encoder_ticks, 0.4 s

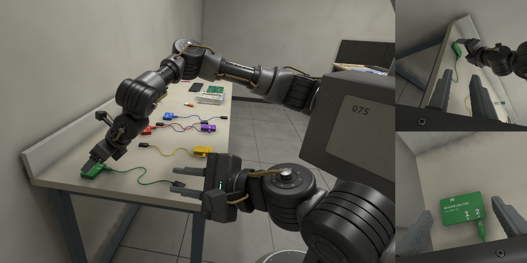R joints 110 43 -127 82 -69 -24 0, 657 -539 49, 41 -53 -74, -79 -61 0, 84. L joints 69 5 -58 95 -43 -26 -48, 569 -191 171, 36 -88 -30, -44 -45 77, 26. Torso joints 629. Camera 755 105 454, -54 -71 -44, -81 59 5
3302,2534,598,2984,1263,1771,2051,84,2830,2101,1390,3134,1556,1751,1503,26,629

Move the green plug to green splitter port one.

3238,2541,638,2884,1315,1782,1958,84,2831,2102,1390,3135,1555,1751,1504,26,629
